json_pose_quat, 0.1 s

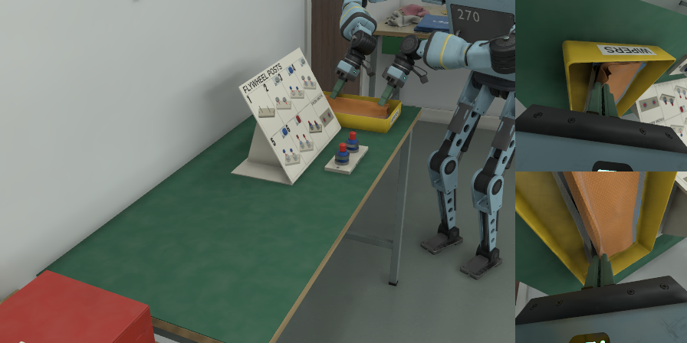R 616 -194 56, 52 -12 -85, 79 45 42, 2. L 531 -40 54, 51 -11 -85, 79 45 42, 2. Base. Camera 1846 1229 721, -47 -75 -46, -84 55 -4
{"right": {"position": [0.616, -0.194, 0.056], "rotation": [0.259, 0.515, 0.812, 0.093], "gripper": 0.002}, "left": {"position": [0.531, -0.040, 0.054], "rotation": [0.256, 0.517, 0.811, 0.096], "gripper": 0.002}, "base": [0.000, 0.000, 0.000]}

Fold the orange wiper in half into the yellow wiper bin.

{"right": {"position": [0.612, -0.197, 0.052], "rotation": [0.258, 0.515, 0.813, 0.088], "gripper": 0.003}, "left": {"position": [0.527, -0.042, 0.050], "rotation": [0.255, 0.517, 0.811, 0.096], "gripper": 0.003}}
